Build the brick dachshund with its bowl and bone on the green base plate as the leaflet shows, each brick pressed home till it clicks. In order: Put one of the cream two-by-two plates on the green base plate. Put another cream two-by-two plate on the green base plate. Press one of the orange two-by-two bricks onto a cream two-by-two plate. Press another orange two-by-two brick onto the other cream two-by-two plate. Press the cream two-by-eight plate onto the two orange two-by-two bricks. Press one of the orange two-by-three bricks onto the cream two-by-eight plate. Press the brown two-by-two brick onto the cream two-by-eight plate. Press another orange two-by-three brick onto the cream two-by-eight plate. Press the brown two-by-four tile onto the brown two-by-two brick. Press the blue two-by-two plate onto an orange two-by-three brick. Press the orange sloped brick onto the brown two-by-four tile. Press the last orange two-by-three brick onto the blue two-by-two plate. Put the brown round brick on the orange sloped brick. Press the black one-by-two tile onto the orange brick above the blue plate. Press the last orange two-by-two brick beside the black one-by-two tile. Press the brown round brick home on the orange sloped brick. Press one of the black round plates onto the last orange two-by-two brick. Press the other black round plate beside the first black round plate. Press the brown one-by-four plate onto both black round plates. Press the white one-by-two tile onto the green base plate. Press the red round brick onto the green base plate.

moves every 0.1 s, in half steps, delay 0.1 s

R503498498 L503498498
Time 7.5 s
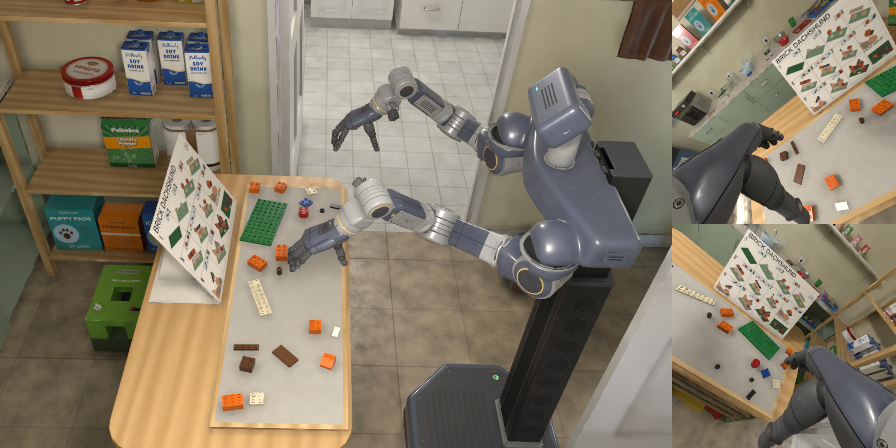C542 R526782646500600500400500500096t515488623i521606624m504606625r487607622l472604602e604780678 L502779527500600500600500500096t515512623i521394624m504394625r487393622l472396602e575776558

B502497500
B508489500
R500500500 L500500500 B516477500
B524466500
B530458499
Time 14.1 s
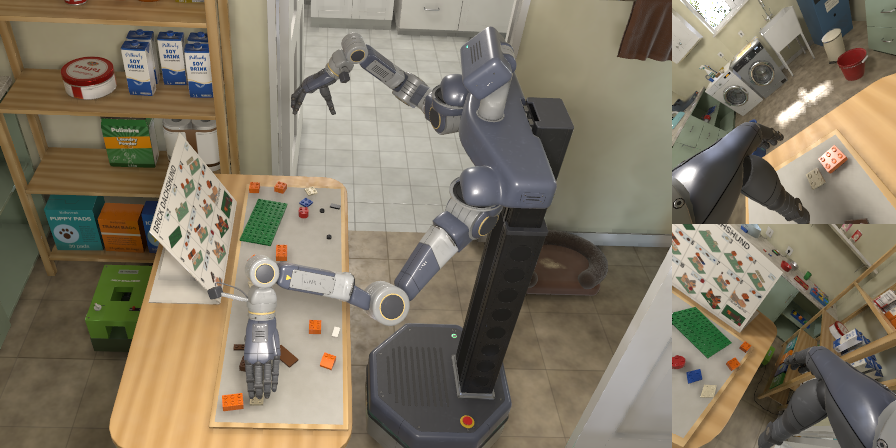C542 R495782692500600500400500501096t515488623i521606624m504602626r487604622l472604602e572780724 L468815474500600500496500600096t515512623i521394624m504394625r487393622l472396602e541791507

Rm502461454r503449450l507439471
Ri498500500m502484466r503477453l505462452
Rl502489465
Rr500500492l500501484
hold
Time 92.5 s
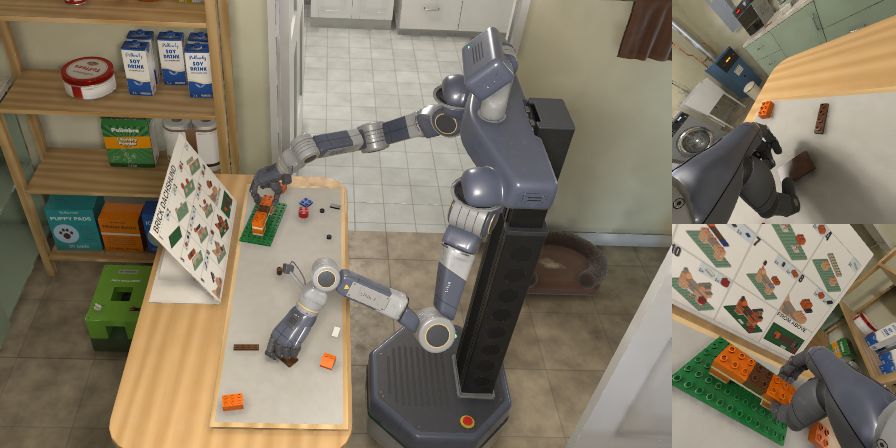C542 R461831640499600500402499520026t514525624i523565625m506565624r490543556l478542551e542802688 L483837505500600501570500572023t517479606i516427608m506457574r490459566l479461559e572818510

hold
R503526501501500497500
R503524501t502523494i499490498m499490497
R504512499t501508498i500497499m500497499 L499510503
R504502499t500499500i500501500m500501500e498494504 L501522504497498499500
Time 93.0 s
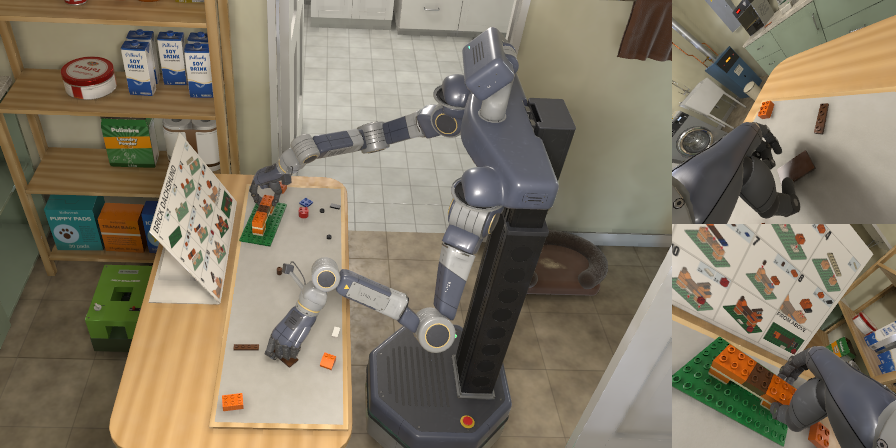C542 R461831640499600500402499520026t514524624i524565625m506565624r490543556l478542551e542802687 L483837505500600501570500572023t517479606i516427608m506457574r490459566l479461559e572818510

R503500501t500498500i500502500m500502500 L502526503
R504494499t500497500i500503500m500503500 L504524502
R506478501t500497500i500504500m500504500 L506518501
R504464502t501496500i500506500m500506500r500498503l500498504 L504510502
R503458501i500506500m500506500r500497504l500499503 L503504501
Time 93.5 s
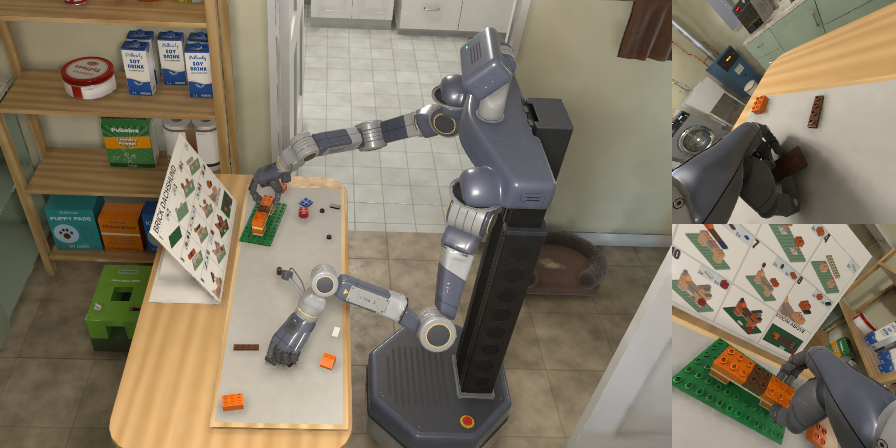C542 R461828640500600500402500520035t514520624i524570625m506570624r490543556l478542551e541801688 L483843505500600499569500572023t517479606i516427608m506457574r490459566l479461559e575820512

R502460499t501499500m500504501r500500505l501498506
R501474502r500499504l501499504
Rr500500502l500500503
Rr500500502l500500502
Rr500500502
R502496503 Lt500496500i500504500
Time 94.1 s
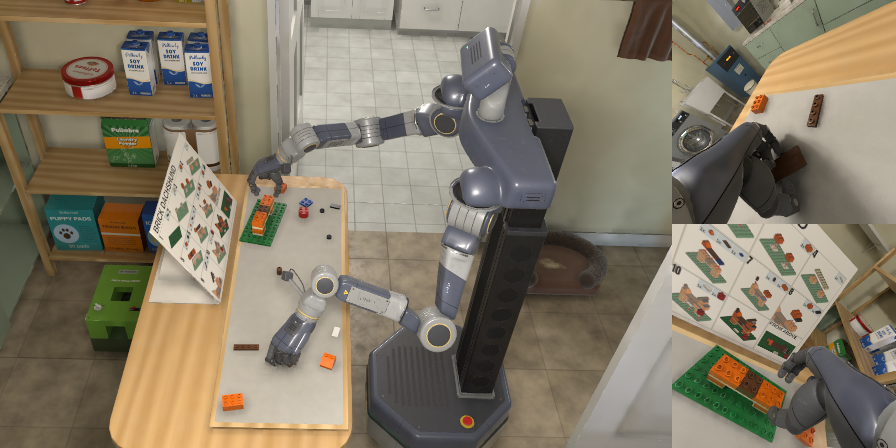C542 R461821640500600500402500520042t515518624i524575625m506575625r490541563l478539558e539797688 L483844505500600499569500572023t517479606i516427608m506457574r490459566l479461559e575820513

R501484516r500500502l501500501 Lt501495500i501505500
R501470533r500500502 Li501505500
R502454555e504478531 Li500505500
R503442571e507472539 Lt500499500i501505500
R503434578e509470538 Lt499501500i500502499
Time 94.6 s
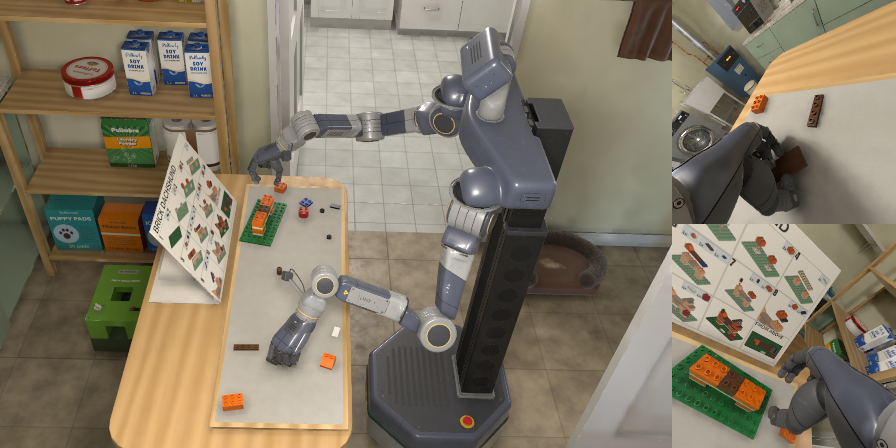C542 R461814649500600500402500520042t515518624i524575625m506575625r490541566l479539560e539795692 L483844505500600499569500572016t517475606i517433608m506457574r490459566l479461559e575820513

R504432580e508468536 Lt500498499i501503498m500500497r500500497l500499498
R503430581 Li500502498l501500497
R503432578 Lt500495499i500505499m500500497r500500497l501500497
R504440568 Lt500496499m500500497r500500497l501500498
R502448559 Lm500500497r500500497l500500498
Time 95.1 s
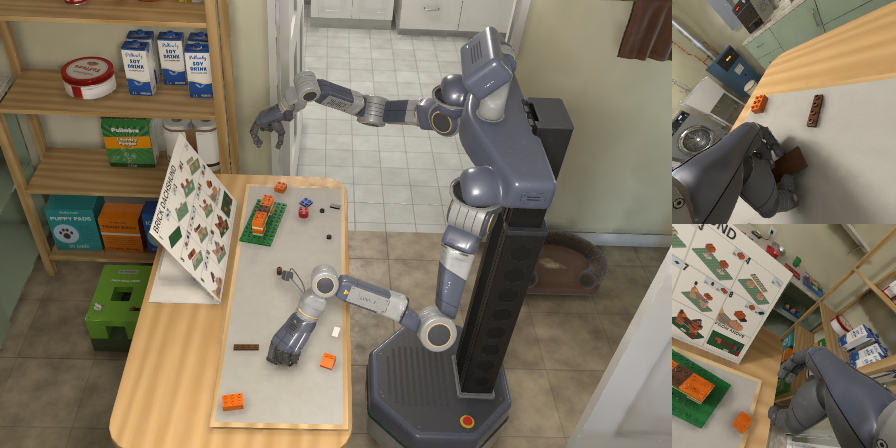C542 R461796670500600500402500520042t515518624i524575625m506575625r490541566l479539560e542787702 L483844505500600499569500572015t517475607i517433608m506457571r490460562l479461556e575820513

R503462549 Li501505498m500500497r500500497l500500498
R502474538
R502486520 Lm500500497r500499498l500499498
L503496501
L501476502
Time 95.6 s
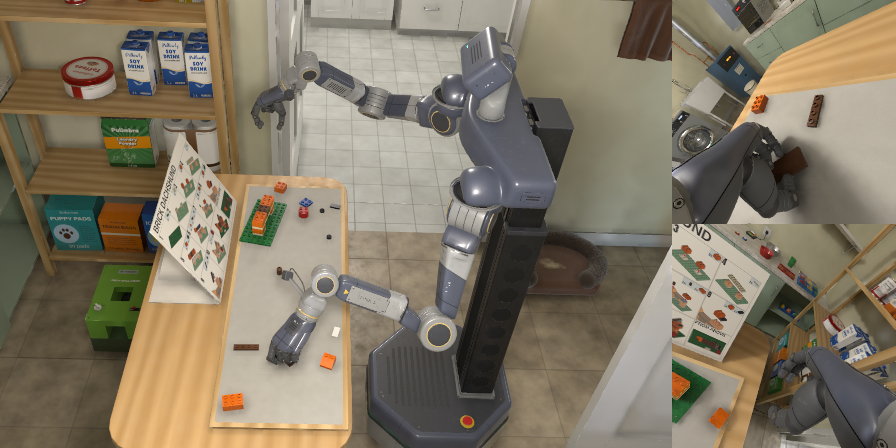C542 R462788680500600500402500520042t515518624i524575625m506575625r490541566l479539560e543782706 L483844506500600499569500572015t517475607i517433608m506457566r490459559l479460553e575820513

L500456507500502500500m500499499r499499499l500499499
L493452539500508500500e471482486
L488460574500514500500e462482495
L484470596500518500500e457486505
L481478606500520500500e453488513
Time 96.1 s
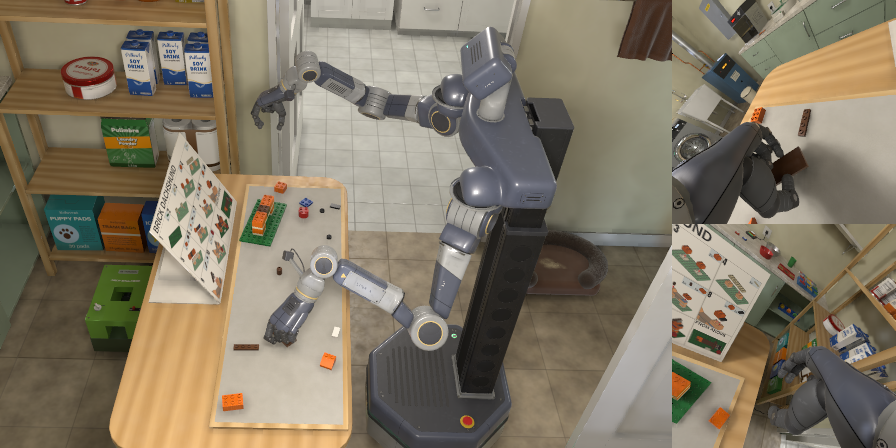C542 R462788680500600500402500520042t515518624i524575625m506575625r490541566l479539560e543782706 L481834516500600499574500567016t517475607i517433608m506456564r490458557l478459552e569817511

L482482607500522500500e451486517
L482484607500526500500e452486519
L481486606503528501500e452484521
R503498501 L481488606502528499500e451482524
L483490605500528500500e451482527
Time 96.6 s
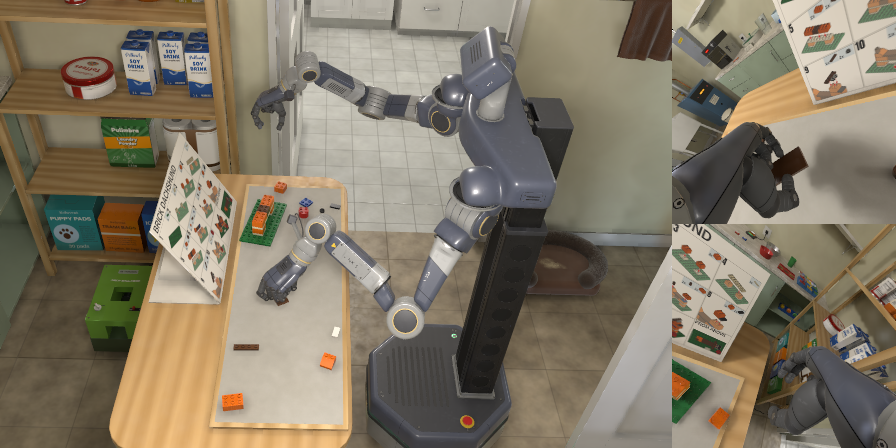C542 R461788680500600500402500520042t515518624i524575625m506575625r490541566l479539560e543782706 L475830546500600500588500548016t517475607i517433608m506456564r490458557l478459552e557813515

L482492607501530502500e451482531
L482492607501530502500e454480535
L481492606500530500500e453476538
L481492606500530500500e454476542
L483492605503530501500e456476545
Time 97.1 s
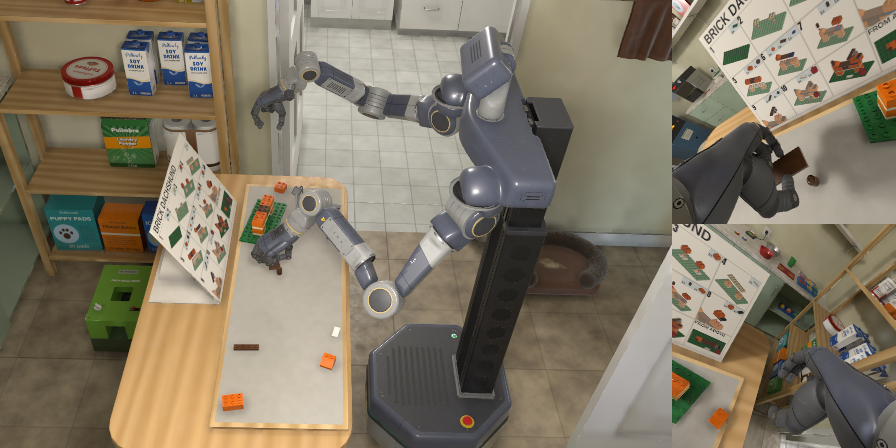C542 R461788680500600500402500520042t515518624i524575625m506575625r490541566l479539560e543782706 L470828575500600499598500522016t517475607i517433608m506456564r490458557l478459552e543808524

L483492605503530501500e458474549
L481492606501528502500e459470553
L481492606501526502500
L483492605500524500500
L483492602500522500500
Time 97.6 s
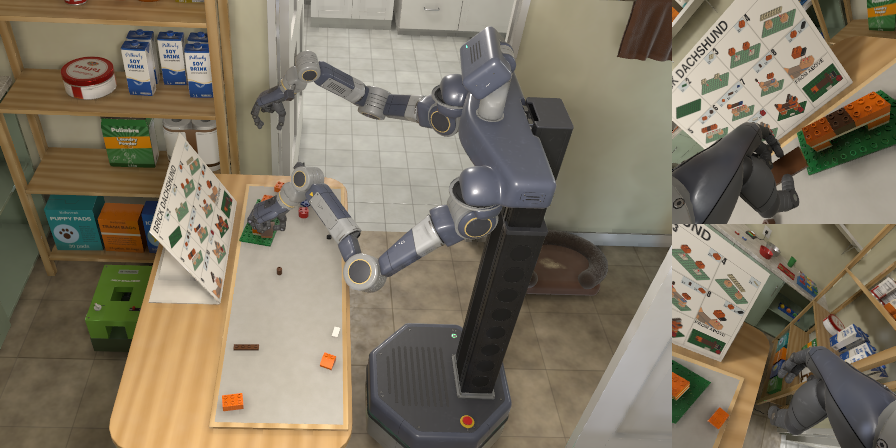C542 R461788680500600500402500520042t515518624i524575625m506575625r490541566l479539560e543782706 L464826605500600499600500496016t517475607i517433608m506456564r490458557l478459552e532800538

L482492597501520502500
L486494585501516502500e481466560
L489498568503512501500
L492508542
L496518519501504502500
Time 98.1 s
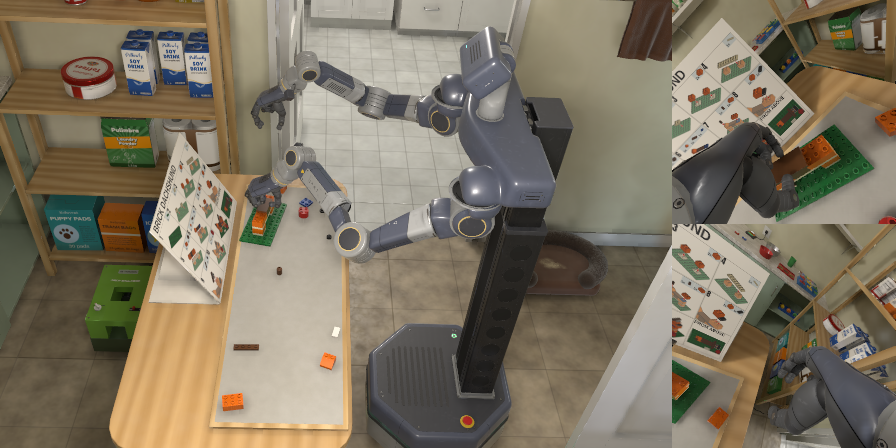C542 R461788680500600500402500520042t515518624i524575625m506575625r490541566l479539560e543782706 L460825628501600499598499481016t517475607i517433608m506456564r490458557l478459552e526791556

L499514506
hold
hold
hold
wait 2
R502498496 L504500495
